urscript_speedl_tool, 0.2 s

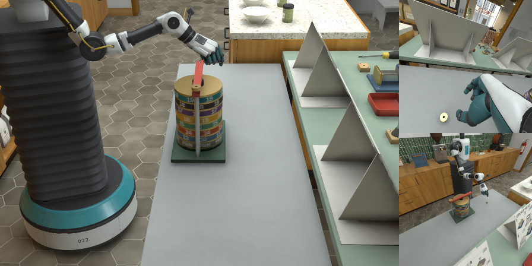R 38 718 1630, 25 93 26, 87 -10 -48, 26, tips 15 18 125, 15 76 126, 6 44 74, -10 41 66, -22 39 60. Base. Camera 878, -1 54 84, 100 2 0

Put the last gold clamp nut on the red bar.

speedl(in_tool([0.012, -0.027, 0.176, 0.28, -0.62, -0.35]), a=5)
rq_move(186)
set_thumb([0.000, 0.000, 0.000])
set_index([0.000, 0.000, 0.000])
set_middle([0.000, 0.000, 0.000])
set_ring([0.000, 0.000, 0.000])
set_little([0.000, 0.000, 0.000])
set_base([0.000, 0.000, 0.00])
